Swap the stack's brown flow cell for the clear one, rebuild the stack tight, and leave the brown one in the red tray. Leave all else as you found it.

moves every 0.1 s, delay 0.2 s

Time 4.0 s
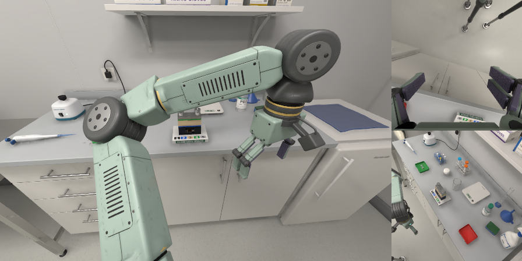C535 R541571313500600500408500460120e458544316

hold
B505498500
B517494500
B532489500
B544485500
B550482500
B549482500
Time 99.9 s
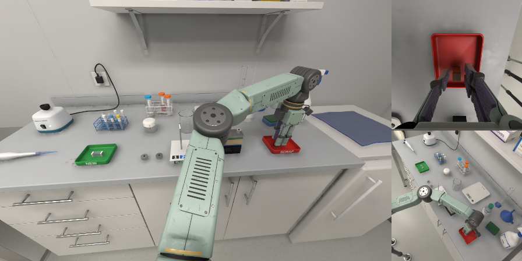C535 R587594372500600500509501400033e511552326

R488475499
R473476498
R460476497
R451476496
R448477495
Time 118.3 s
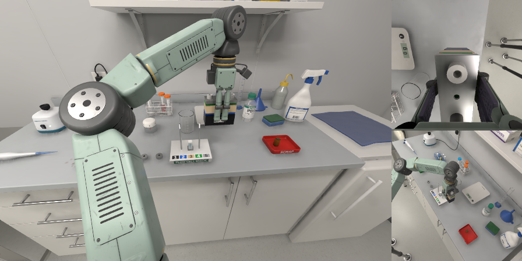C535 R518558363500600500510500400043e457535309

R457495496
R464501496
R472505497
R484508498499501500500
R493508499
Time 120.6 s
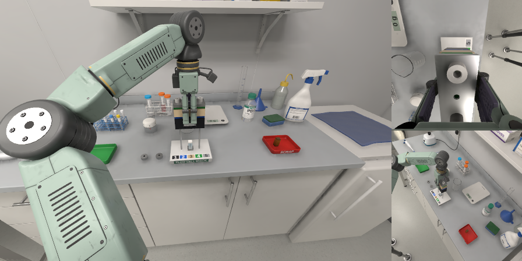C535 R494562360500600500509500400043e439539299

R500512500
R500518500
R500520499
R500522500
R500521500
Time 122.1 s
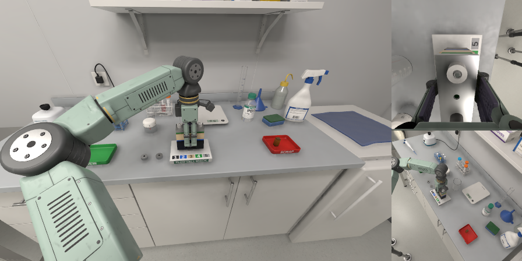C535 R494587360500600500509500400043e432550299

hold
R500499499
hold
hold
R500497500
hold
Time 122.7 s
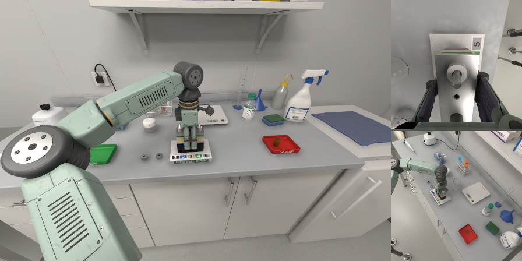C535 R494590360500600500509500400043e431552299

hold
hold
R500500500500500500514
hold
hold
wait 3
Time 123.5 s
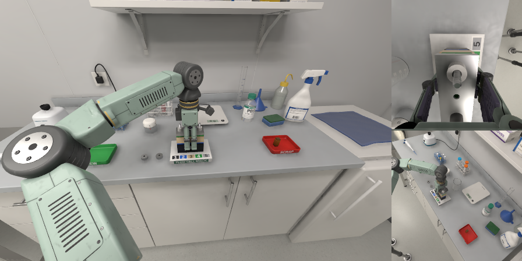C535 R494590360500600500509500400057e431552300

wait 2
R500490499
R500479499
R500467500
R500460501
R500455500
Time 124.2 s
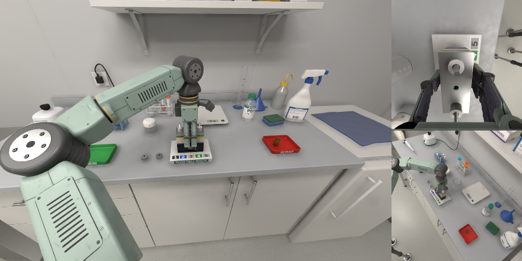C535 R494583360500600500509500400057e433548299

R500458499500498500500
R495467499500489501500
R488476498500478501500
R475487494500469500500
R461495491500462500500
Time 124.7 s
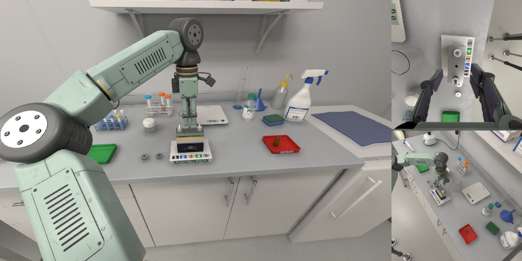C535 R493564360500600500519500402057e438540298

R455509490500457500500
R458522490500454500500
R463536491499453500500e474513474
R470544493500455500500e475520481
R477547495500458500500
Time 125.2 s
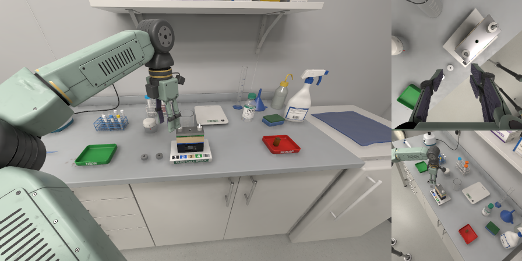C535 R473568355500600500581500441057e429536284

R483543496500461500500e485515486
R489534497500469500500e488519495
R495524499500479500500e491516499
R499511500500490500500
hold
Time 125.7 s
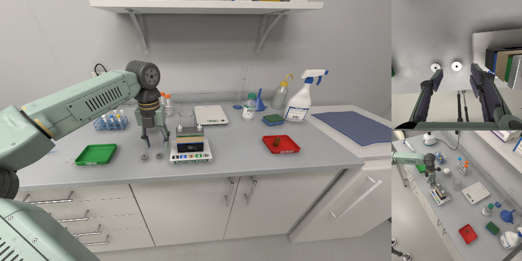C535 R464590353500600500600500507057e419547276

hold
hold
R500507500500501500484
R501514499
R500519499
R500519500
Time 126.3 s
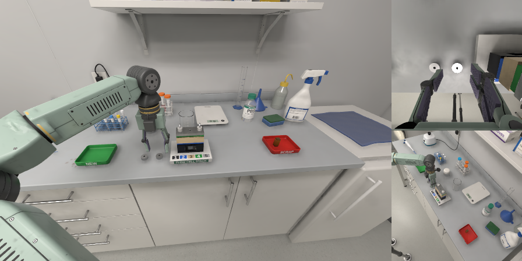C535 R464593353500600500600500509055e418548276

R500517500
R500512500
R500506500
hold
hold
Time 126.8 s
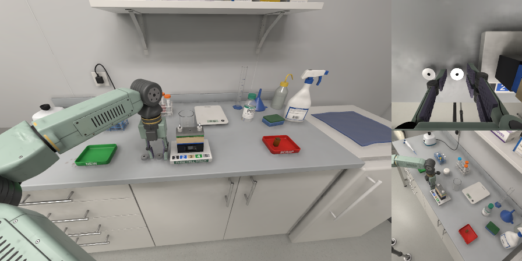C535 R464601352500600500600500509041e417551276

R501500500500500500477
hold
hold
hold
hold
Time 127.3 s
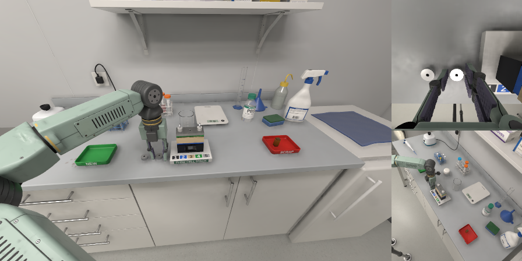C535 R464602352500600500600500509031e416552276

hold
hold
hold
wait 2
R500490500
R500480500500498500500
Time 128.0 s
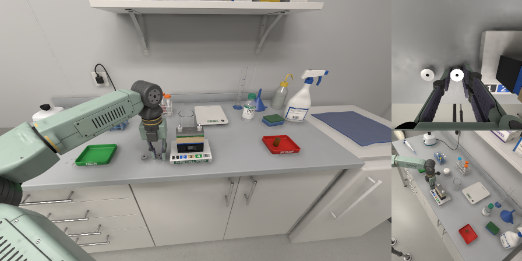C535 R464602352500600500600500509024e416552276

R500469500500492500500
R501462501500483500500
R507457501500473500500e513479504
R514453503500466500500e516481510
R520453504500463500500e518484516
